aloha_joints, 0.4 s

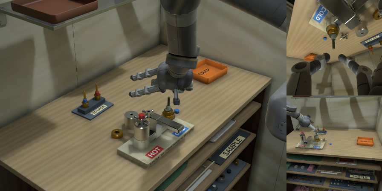R joints -50 59 -47 128 1 -12 -6, 577 -88 176, 45 -47 -76, 78 62 8, 22, tips 0 -24 176, 30 125 157, 0 21 178, -30 123 159. Torso joints 908. Camera -88 923 860, 53 -68 -51, -79 -61 0
[-0.868, 1.025, -0.816, 2.227, 0.020, -0.217, -0.105, 0.14, 0.000, -0.024, 0.176, 0.030, 0.125, 0.157, 0.000, 0.021, 0.178, -0.030, 0.123, 0.159, 0.908]

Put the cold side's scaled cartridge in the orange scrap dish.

[-0.858, 1.068, -0.796, 2.210, 0.041, -0.238, -0.087, 0.15, 0.000, -0.024, 0.176, 0.030, 0.124, 0.157, 0.000, 0.021, 0.178, -0.030, 0.124, 0.157, 0.908]
